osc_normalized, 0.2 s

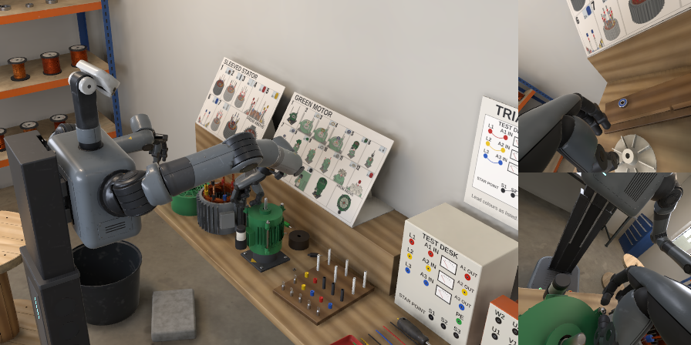R 515 -48 183, 0 0 -100, -86 51 0, 6, tips 17 30 108, 25 60 109, 6 45 64, -14 42 57. L 452 506 118, 0 -1 -100, -70 -72 1, 36, tips 17 -20 123, 26 -73 125, 6 -73 125, -13 -40 67. Base. Camera -403 -1595 1292, 46 74 -48, 85 -53 0

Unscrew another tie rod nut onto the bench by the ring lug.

[0.006, -0.001, 0.000, -0.011, 0.000, -0.595, 0.88, 0.000, 0.000, 0.000, 0.000, 0.000, 0.000, 0.000, 0.006, 0.013, 0.000, -0.014, 0.028, 0.000, 0.000, 0.000, 0.000, 0.000, 0.000, 0.24, 0.000, 0.000, 0.000, 0.000, 0.000, 0.000, 0.000, 0.000, 0.000, 0.000, 0.000, 0.000, 0.000, 0.000, 0.000]
